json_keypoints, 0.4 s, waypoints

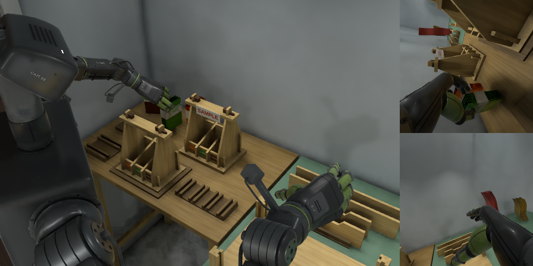R 475 -208 446, 36 76 -55, 92 -18 35, 96, tips 15 -12 123, 21 106 124, 4 106 125, -13 107 122, -28 104 102. L 441 650 116, 56 25 -79, -42 91 -1, 42, tips 15 -19 124, 24 -75 125, 6 -75 126, -10 -40 66, -22 -39 60. Base. Camera 79 -703 1027, 28 75 -60, 93 -37 -4
{"right": {"points": [431.7, -298.3, 511.5, 421.5, -197.1, 425.4, 528.1, -218.3, 466.0], "thumb": [14.9, -12.0, 123.1], "index": [21.1, 105.6, 124.2], "middle": [3.9, 106.2, 125.3], "ring": [-12.5, 106.7, 121.6], "little": [-28.1, 104.4, 102.2]}, "left": {"points": [374.6, 619.7, 211.1, 428.5, 677.6, 115.8, 454.2, 621.5, 116.2], "thumb": [15.0, -18.6, 124.0], "index": [23.8, -75.1, 125.1], "middle": [6.2, -75.3, 125.6], "ring": [-9.9, -40.3, 65.9], "little": [-21.6, -39.2, 59.7]}, "base": [0.0, 0.0, 0.000]}

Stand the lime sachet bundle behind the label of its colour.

{"right": {"points": [430.9, -299.1, 511.4, 420.8, -197.7, 425.4, 527.3, -219.0, 466.0]}, "left": {"points": [373.7, 619.2, 211.9, 430.4, 671.1, 116.6, 450.5, 627.2, 116.9], "thumb": [15.0, -25.0, 124.0], "index": [23.8, -68.1, 125.1], "middle": [6.1, -67.0, 124.8], "ring": [-9.8, -40.5, 65.8], "little": [-21.6, -38.8, 59.3]}, "base": [0.2, 0.1, 0.000]}
